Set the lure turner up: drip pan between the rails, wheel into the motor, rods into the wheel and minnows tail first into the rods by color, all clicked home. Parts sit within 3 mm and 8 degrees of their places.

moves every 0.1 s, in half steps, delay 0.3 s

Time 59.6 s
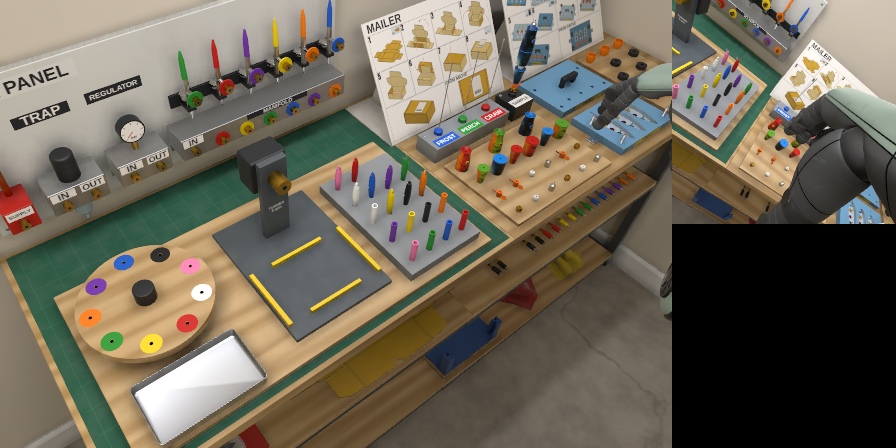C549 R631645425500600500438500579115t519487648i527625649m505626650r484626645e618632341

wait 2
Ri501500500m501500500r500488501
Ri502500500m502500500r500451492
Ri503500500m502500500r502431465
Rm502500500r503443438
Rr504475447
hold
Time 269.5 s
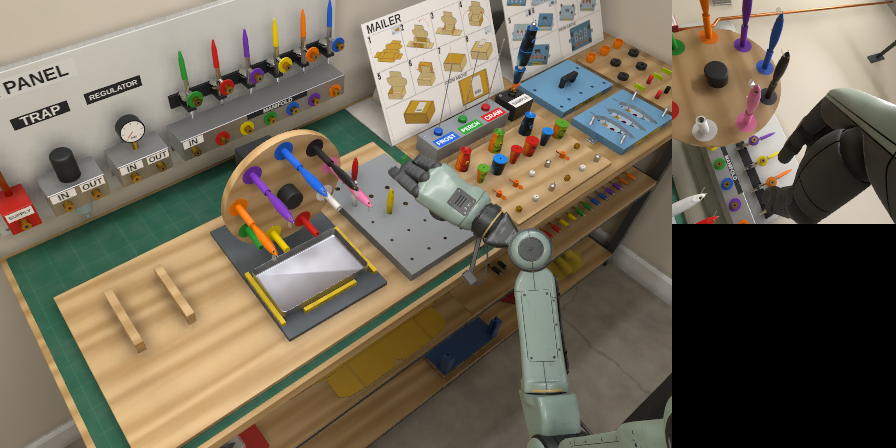C549 R542685443455541580433426500017t520531648i520581650m508552589r486549579e598723325

R508518577443522487500
R505516569446522486500
R503516565449522486500
R502516557452520489500
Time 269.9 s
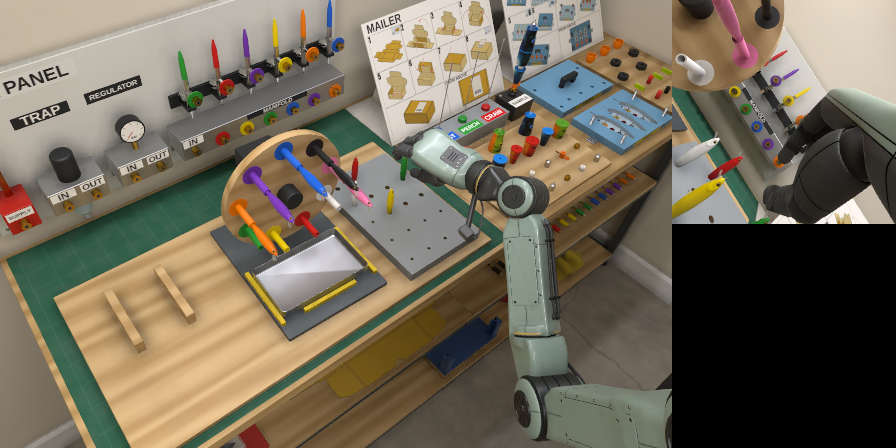C549 R546692462472573562429440538016t519532649i520581650m508552589r486549579e595713346

R500518550455516488500
R500524544459514489500
R499530538465514492500
R499528526477510494500
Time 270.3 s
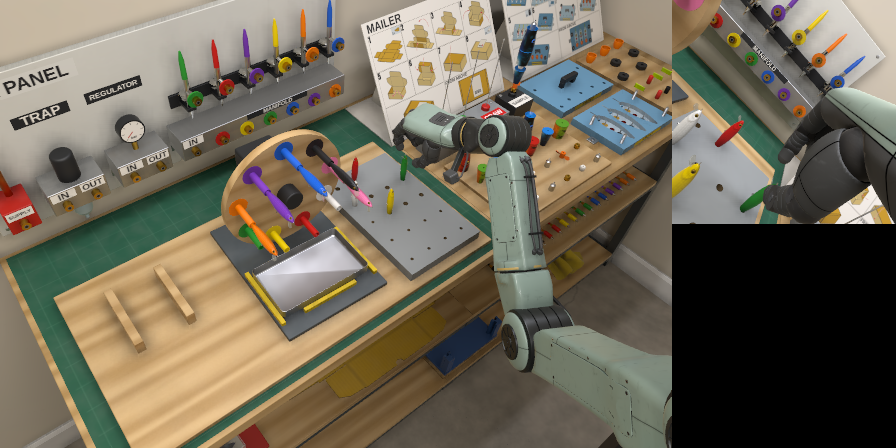C549 R548697475487594532434468568016t519532649i520581650m508552589r486549579e591697367

R498520512488504495500
R497512503
R497504500498500499500
hold
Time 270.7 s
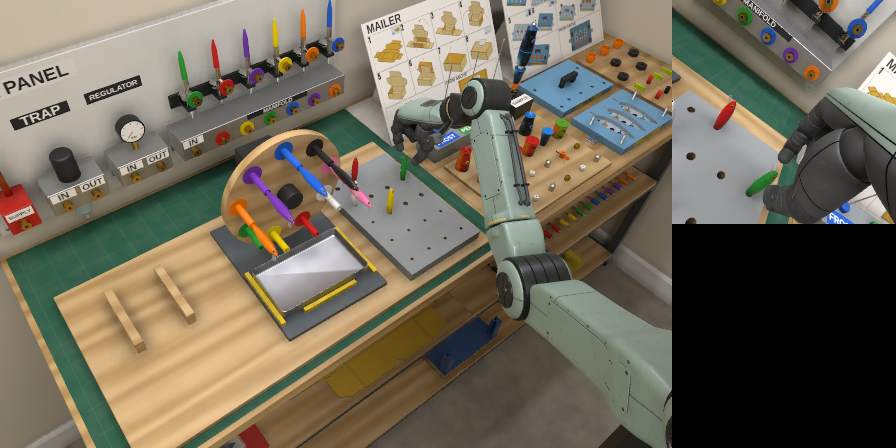C549 R549703483495600507440491579016t519532649i520581650m508552589r486549579e587681379

R498500499
hold
R497516503497498500500t500503500i500496500
R494536510492498501500t500504500i500495500
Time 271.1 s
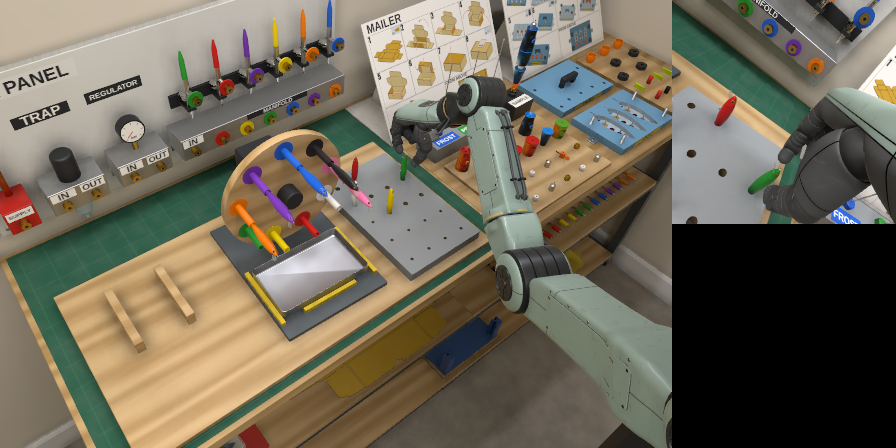C549 R549705483497600505440494580016t519532649i520581650m508552589r486549579e587679380

R494542510489500501500t500504500i500495500
R497534503490500499500t500504500i500495500
R501522498t500504500i501495500
R501506498t500504500i501495500
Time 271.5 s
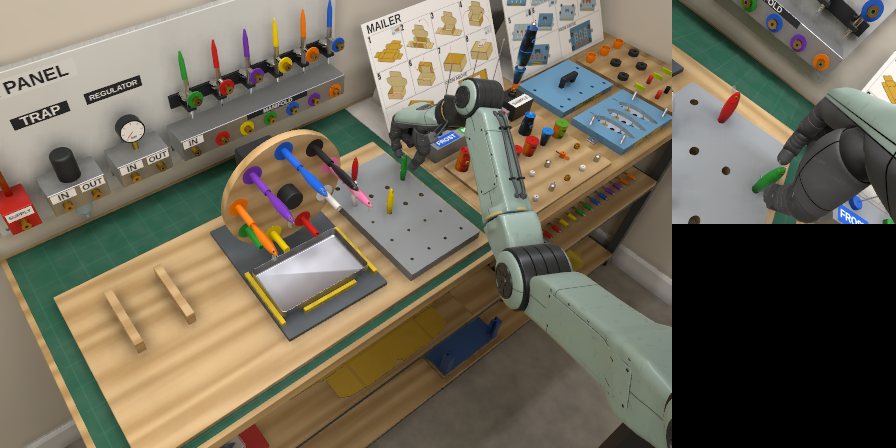C549 R549709484497600501439497580012t519534649i520578650m508552589r486549579e587678381

R500500500500500500500t500504500i501495500
Rt500504500i500495500
Rt500501500i500495500
Rt500502499i500497499
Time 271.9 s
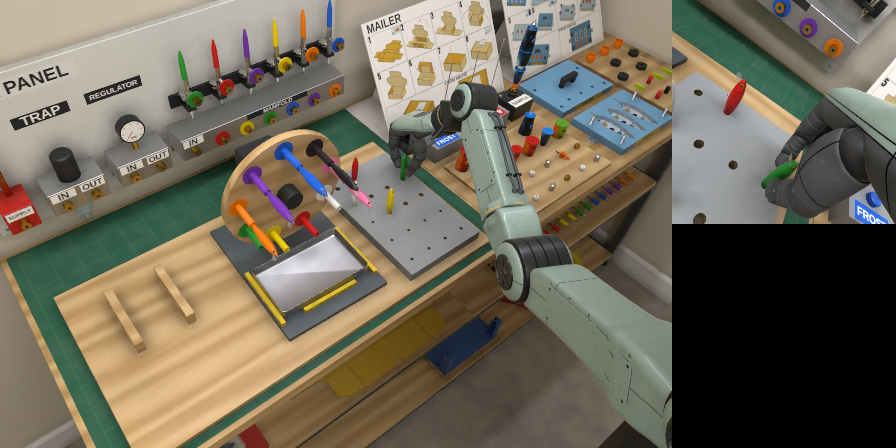C549 R548714484497600497439501580004t520539649i521572650m508552589r486549579e587676382

R500494497t500507498i501494497m500500497r500500498
R501486496t501511496i502491496m500500496r500500496
R502474486507496501500t501510497m500500496
R502464470516490500500m500500496r500500497
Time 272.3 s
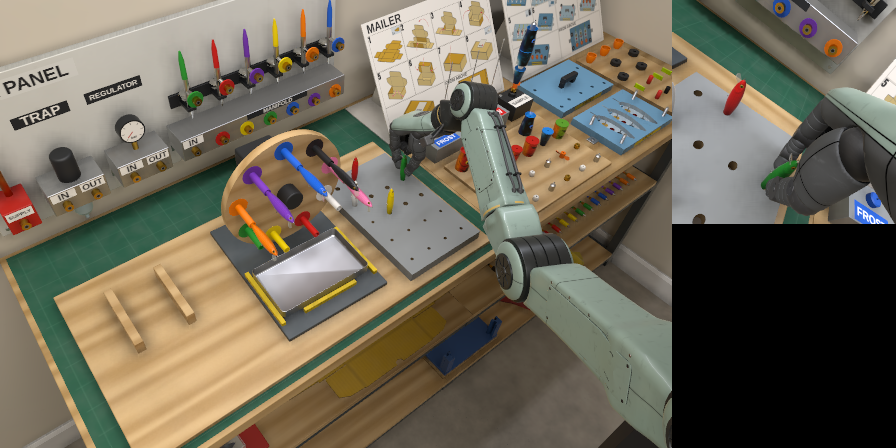C549 R548714484497600497439501579002t519540649i521569651m508552589r486549579e586675382

R503468456521486497500m500500496r500500497
R504476449524484496500m500500496r500501497
R502484447525482498500m500500496r500501497
R501486443527480499500m500500496r500501497
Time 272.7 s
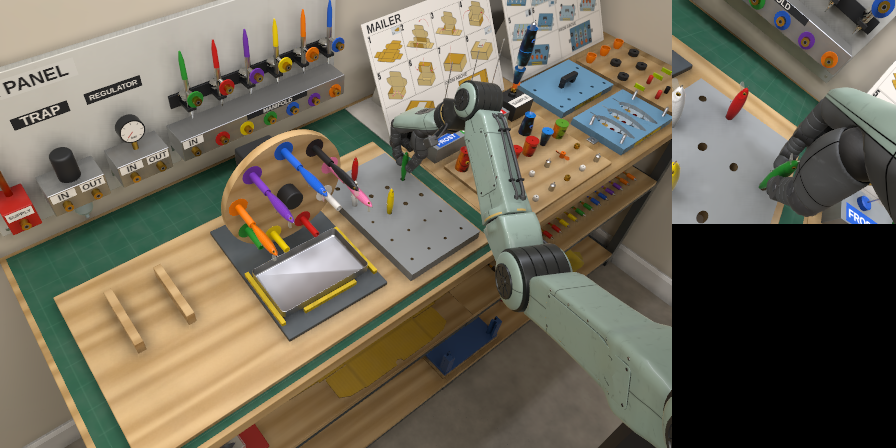C549 R548708481497600503437496577000t520541648i522568650m508552584r486549575e587681379

R500488435530478499500
R501490428534476497500m500501497r500501497
R499492421539474496500
R496492411542472496500
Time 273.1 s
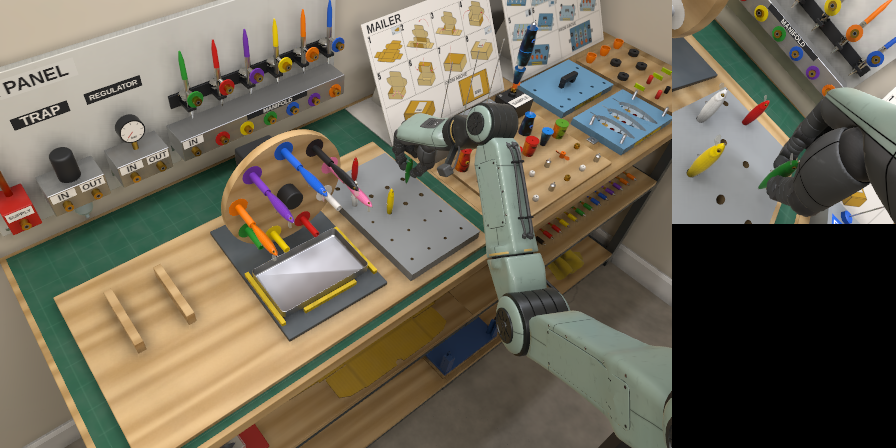C549 R549704470497597523427482566000t520541648i522568650m508553579r486550571e589695368

R490492403547468497500
R481492401549466497500
R470492399549466497500
R457490399548466496500
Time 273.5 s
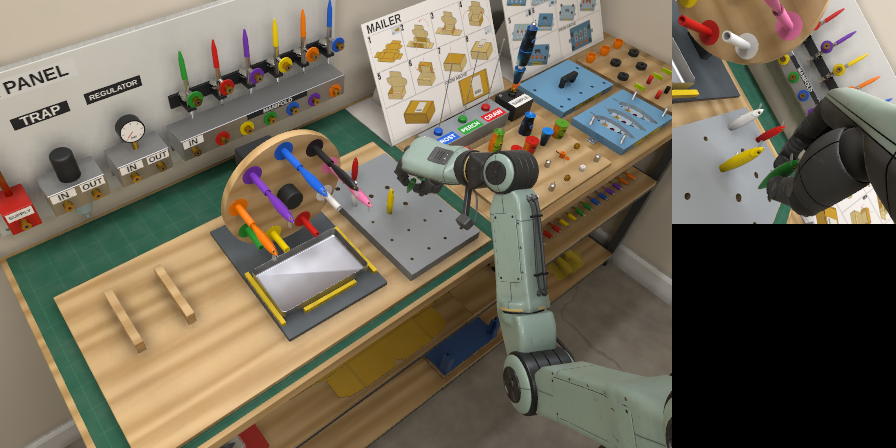C549 R548701454492587549416468543001t520541648i522568650m508554576r486551568e592711349

R441488402548468496500
R426488407547468497500
R416490414544470497500
R408494420541472498500
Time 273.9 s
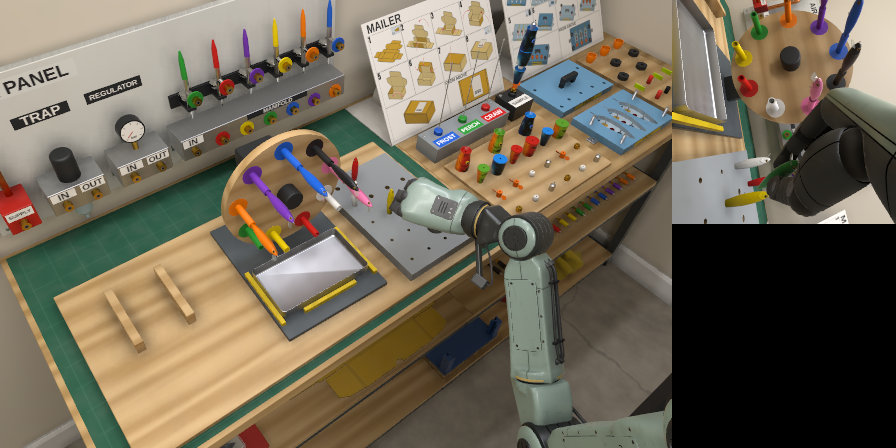C549 R542697433478563574408461507001t520541648i522568650m508554576r486551568e596723325

R402500424541472498500
R400510427541472498500
R397518433541472498500
R398524438541470498500
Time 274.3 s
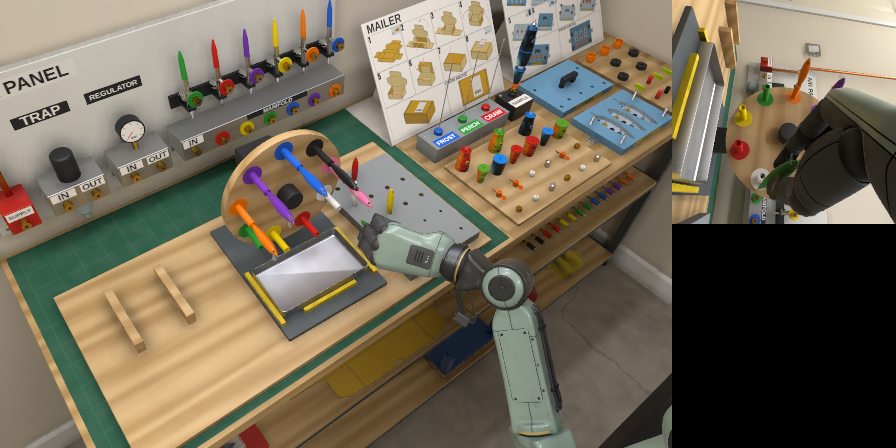C549 R523694414462537585409466474000t520541648i522568650m508554576r486551568e597726308

R406526453538472498500
R418524470533478498500
R438518487521484500500
R463512500510490501500t502510498r500501499
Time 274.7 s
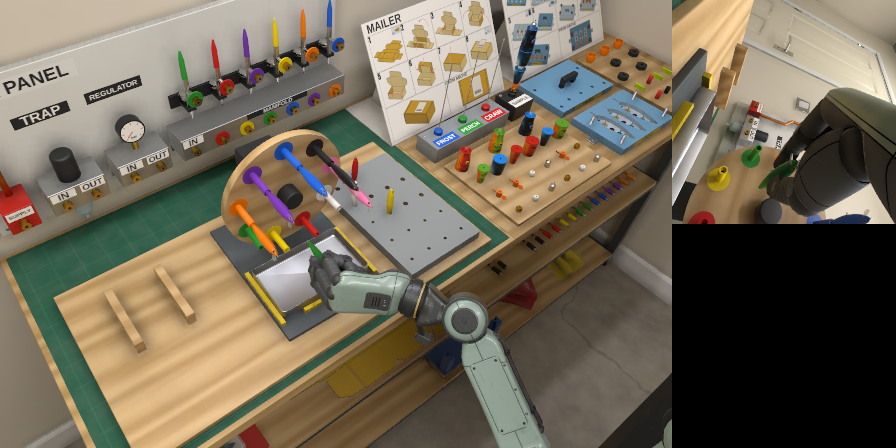C549 R501696399445511583417481448000t520541648i522568650m508554576r486551568e597727301

R482504506
R495500503501498498500
R499500502
hold
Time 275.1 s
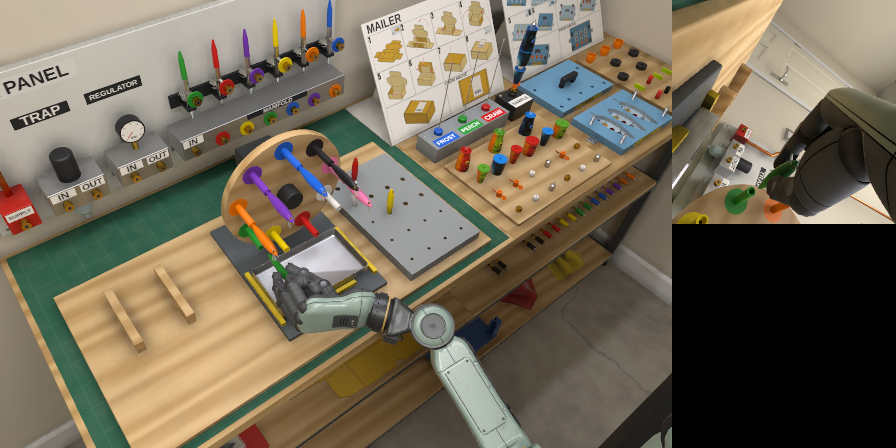C549 R487699395436497577423491436000t520541648i522568650m508554576r486551568e594727305

hold
R499498502497502497500
R496496505495506496500
R496494507494508498500
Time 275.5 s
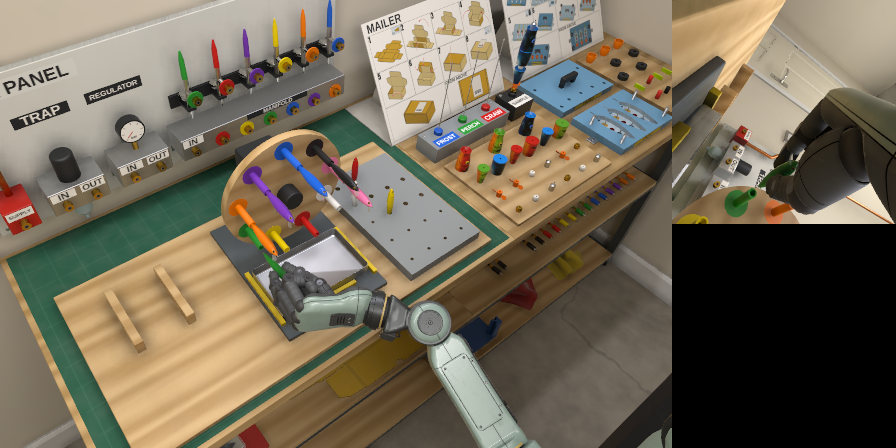C549 R486699395436497576424492436000t520542649i522569650m508554576r486552567e594726306

R496494507493508496500
R496498507
R495500509
R494500508
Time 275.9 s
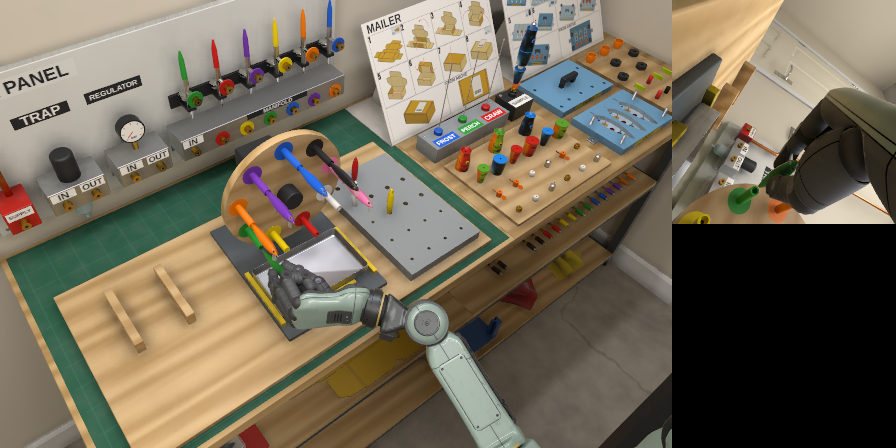C549 R485698396438501579421491439000t520542649i522569650m508554576r486552567e593726306

R494500508
R496500505
hold
hold
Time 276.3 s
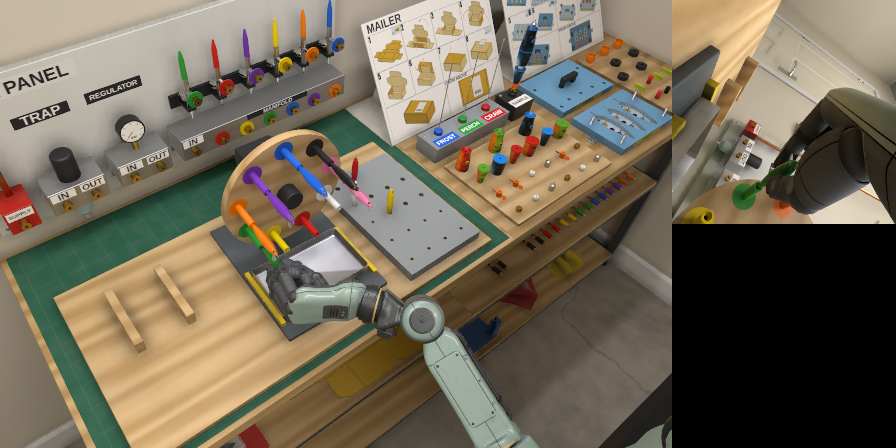C549 R484698398440503580420491440000t520542649i522569650m508554576r486552567e591726308

R499498502t501512496i501489497
R499500504t502519493i502482493m500500501r500500501
R498500506t502521492i503480492
R495500509t502521492i504478491
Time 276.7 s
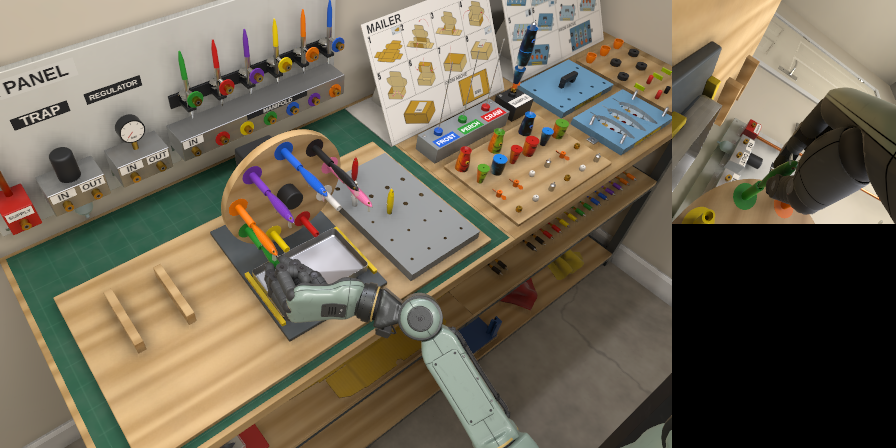C549 R484698399440503580420491440000t520542649i522569650m508554576r486552567e591726308

R494500513m500500499
R492500516i504479492r500500499
R492500516
hold
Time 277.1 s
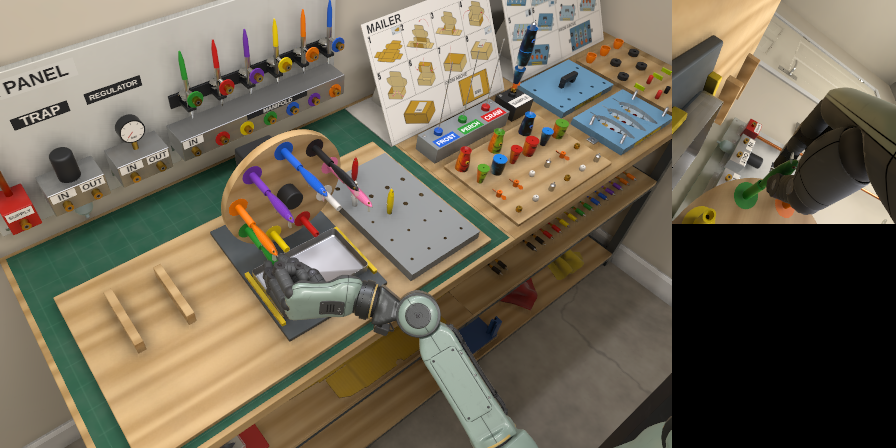C549 R483698400440503580420491440000t520543648i522569650m508554577r486552568e590726310

R497502510
R499502504
R501502498
R504500495
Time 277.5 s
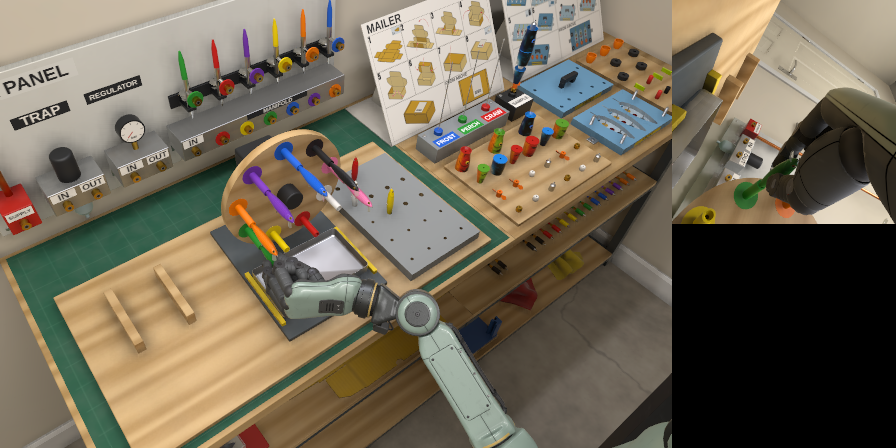C549 R483698400439503579421491440000t521544648i523569650m509554576r486552567e590725310

Rt501520493i503478491
hold
hold
R503502497
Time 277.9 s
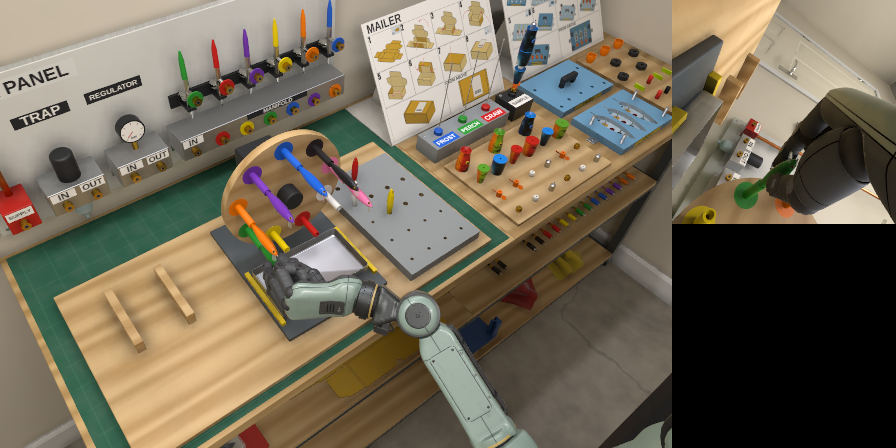C549 R483698400440503580420491440000t521543648i523569650m509554576r486552567e590726309

Rt500515495i499481493
R501502498t500505498i499494498
R501500498t501500500i500501500
R505496494t501500500
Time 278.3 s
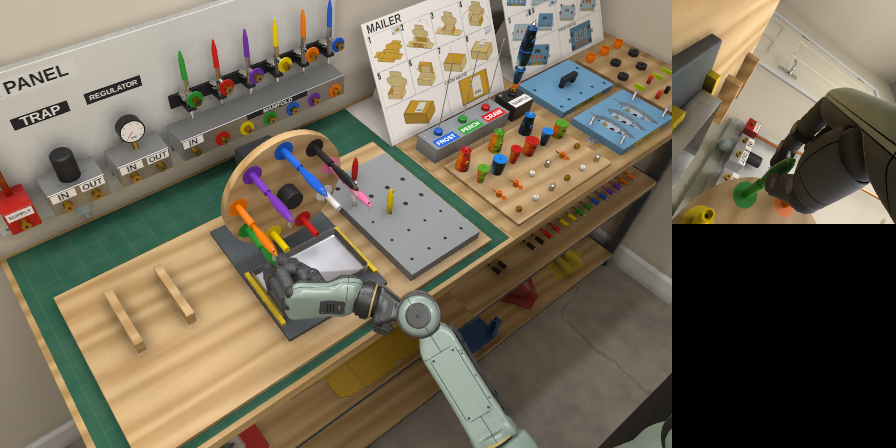C549 R483698400440503580420491440000t522543648i527569650m509554576r486552567e590726309

R516494484t500500499i501501500
R537490468496502499500t500500499
R560486462488504498500t500497500i501502500
R587488471477510496500t499493501i499505499m500499504r500499504
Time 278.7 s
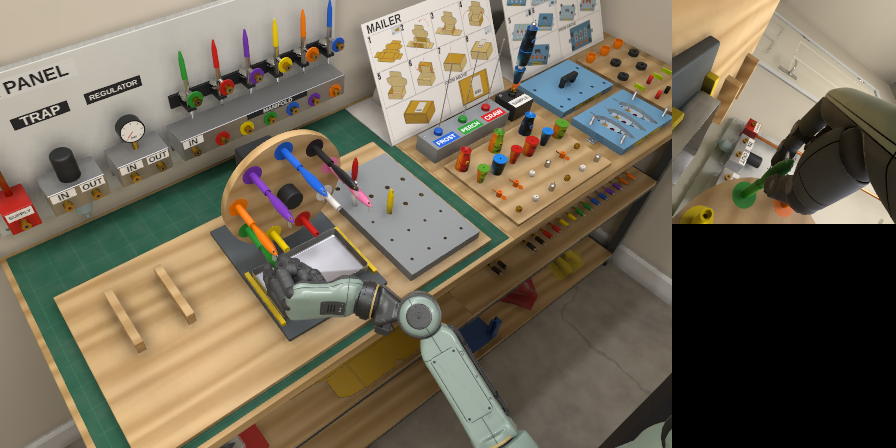C549 R484698399440503580420491440002t523541649i526571651m509554576r486552567e590726309

R606496492465516495500t498491501i497508498m500498508r500499506
R613504521455520491500i495507499m500498509r500499506
R609510547448522490500t498496500i496503500m499500508r500499506
R603510570445522491500i497500500m499501506r500499505
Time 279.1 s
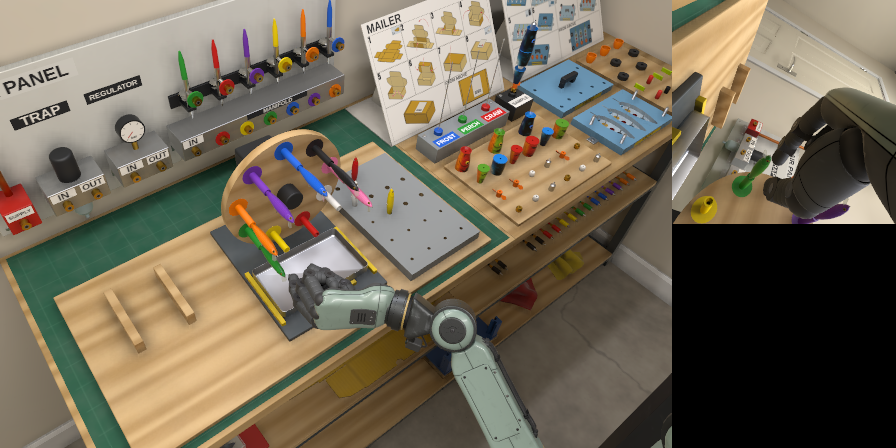C549 R499696393444515582417485446008t522537648i526576651m509553578r486551569e597727301

R593508588446524489500i498499500r500498505
R576504600449524489500
R560500602451522490500
R543496601455520491500
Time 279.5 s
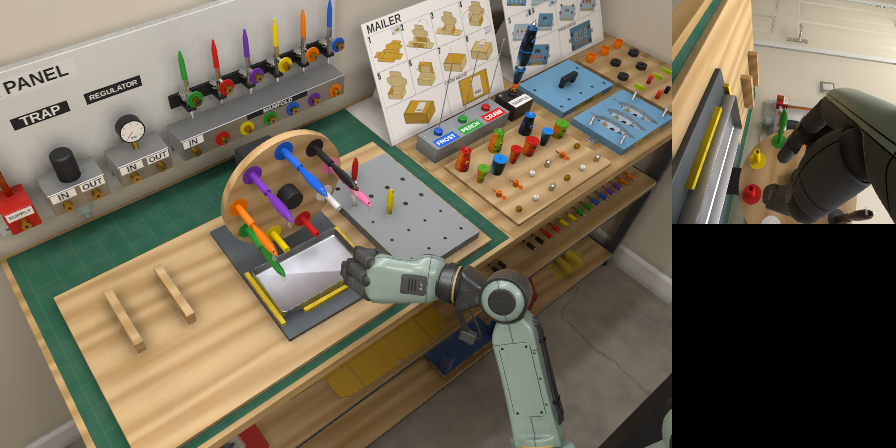C549 R523699404458549577409475467015t520532649i521581650m508552588r486549577e597727305

R526492600460518492500
R515492598460518492500
R501490589462516492500m500500501
R486488582464516493500
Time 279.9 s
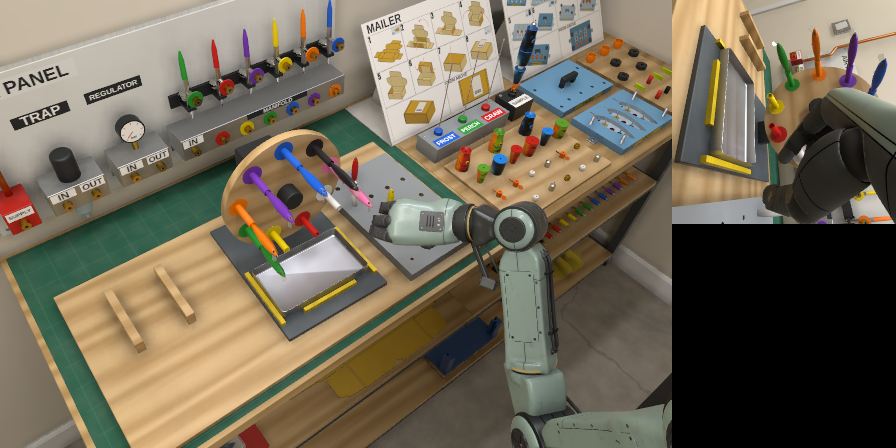C549 R535700425473576560404473491016t520532649i520581650m508552589r486548579e594720331

R479490579464516493500
R471494569467514493500
R463496560471514494500
R458498553473514495500
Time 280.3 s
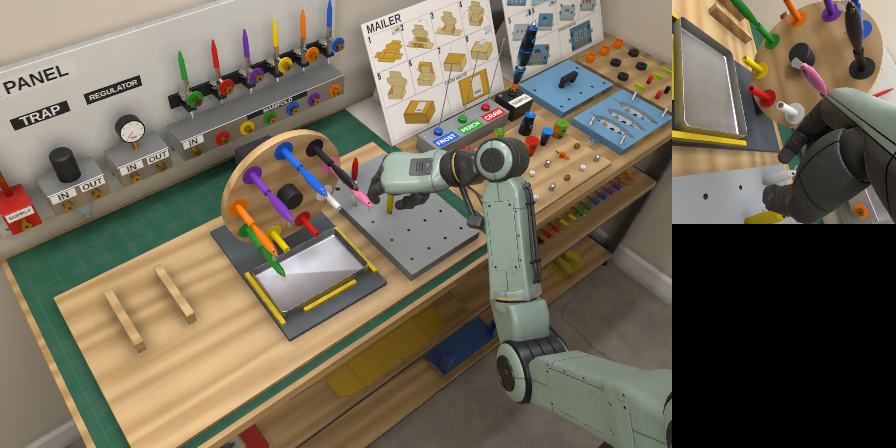C549 R535699444484592537403479510016t520532649i520581650m508552590r486548579e589706355

R459504549475512495500
R457516542477510496500
R461524535480508496500
R474522522488506498500
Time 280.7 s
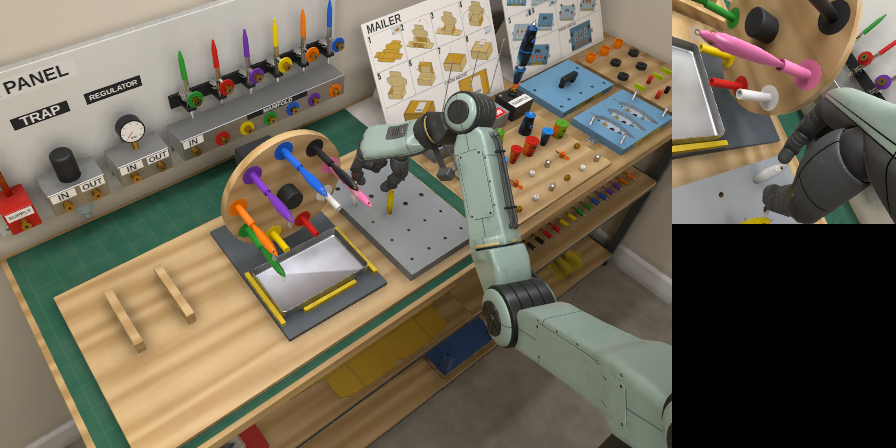C549 R528699456491599515404488524016t520532649i520581650m508552590r486548579e583690371

R485518508
R494510501502502501500
R498504499
hold
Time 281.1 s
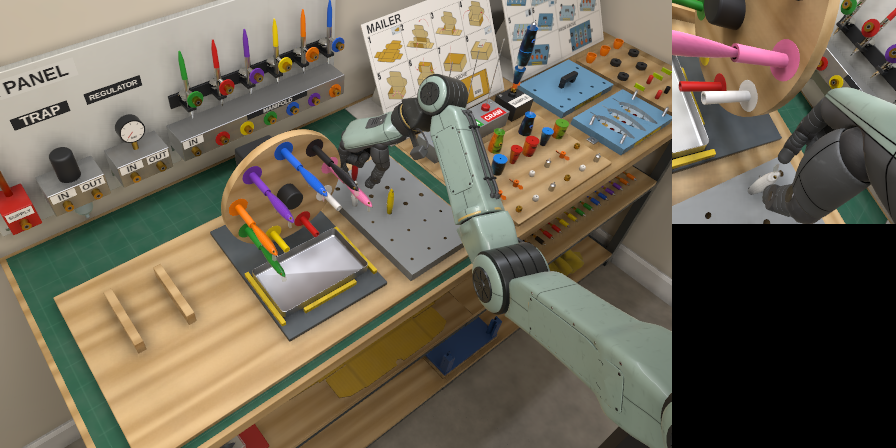C549 R521704462494600501405494530016t520532649i520581650m508552590r486548579e577678379

hold
R497520503500498500500t500502500i500498500
R498540506t499505500i500495500
R499544504i500495500
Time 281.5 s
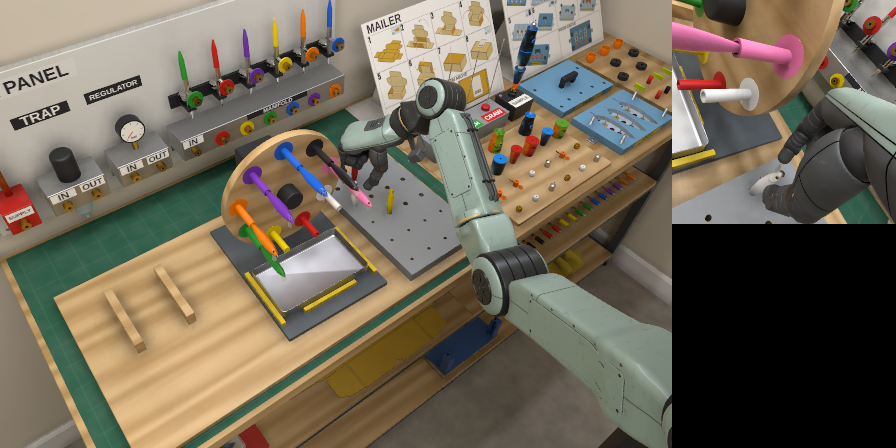C549 R521705462494600502405494531016t520532649i520581650m508552590r486548579e577678378

R500534500t500504500i501494500
R501518498t500504500i500494500
R501504498t500504500i500495500
Rt500504500i501494500
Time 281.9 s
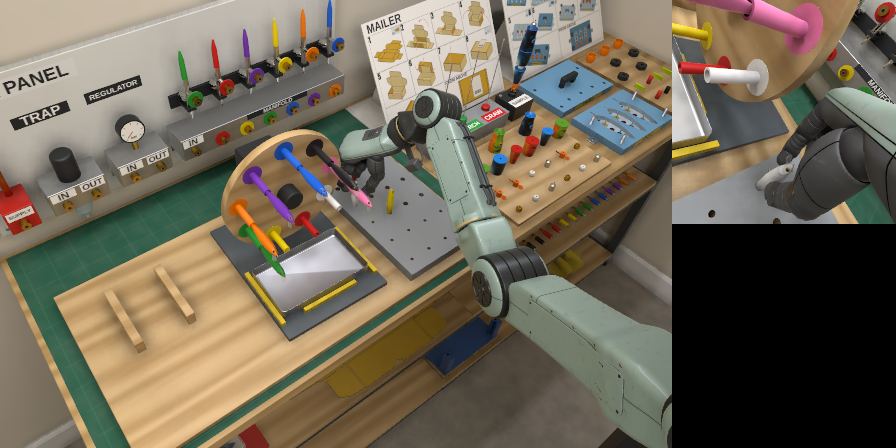C549 R520712463494600502405494530009t519536649i521577650m508552590r486548579e577679378

Rt500504500i501494500
Rt500501499i500498499
Rt501505498i501495498m500500498r500500499
R501492498t501509497i501492497m500499496r500500496
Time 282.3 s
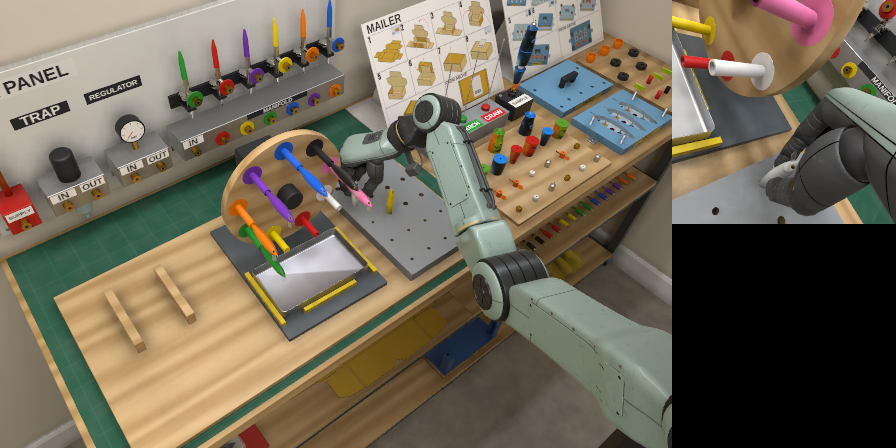C549 R520713463494600502405494530002t519540649i521571651m508552590r486548579e578680377

R503480497502500501500t501510497i501491497
R512460489509496502500m500500496r500500496
R525446479513494503500t502510498m500500496r500500497
R533448470522492505500m500500496r500500497
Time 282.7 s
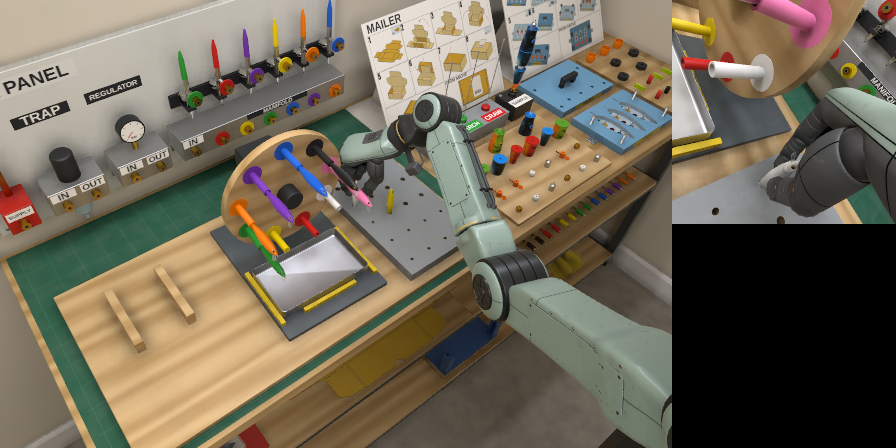C549 R520712462494600502405493530000t519541648i522569650m508552587r486548577e578680377

R536458463526488506500m500500496r500501497
R537466458529486506500
R537472455536484507500t503509497m500500496r500501497
R535480449540482508500
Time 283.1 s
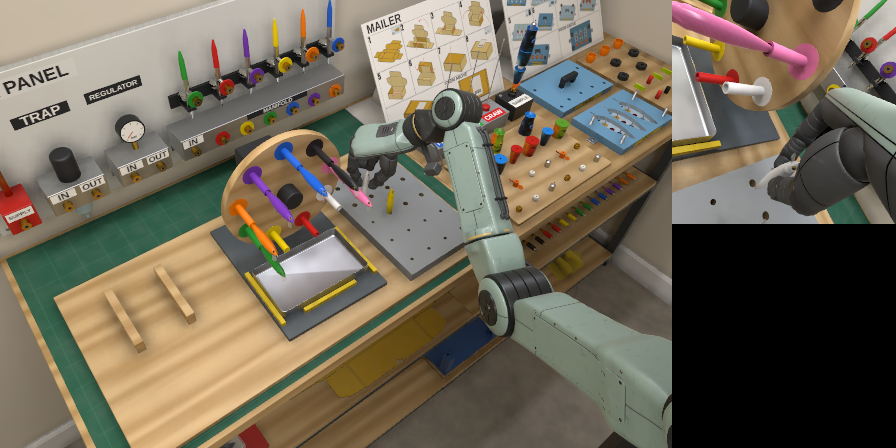C549 R526702458490598515404487524000t518542648i522569650m508552582r486548573e581686374

R531484445546480510500m500501497r500501497
R525488442551478511500
R517494442554476511500
R510498441554476511500m500501499r500502499
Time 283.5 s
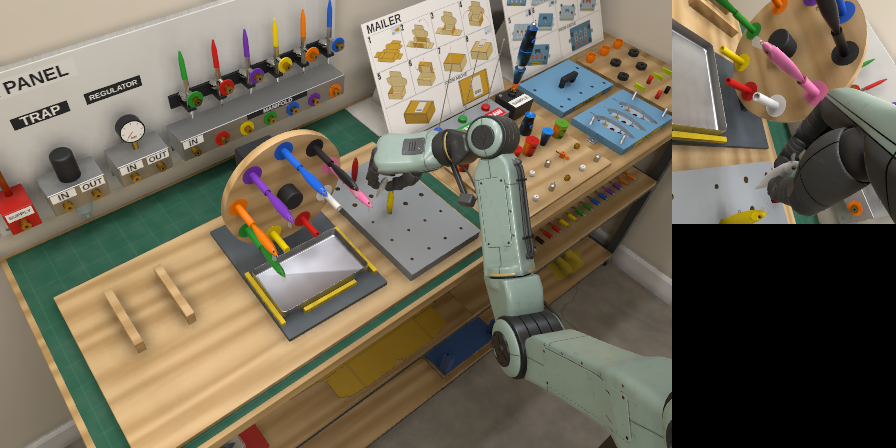C549 R534695449481589541403476507000t518541648i522569650m508552578r486550569e587700363

R505504444554476511500
R496508445555476512500
R490512447552478512500
R486516452551478511500
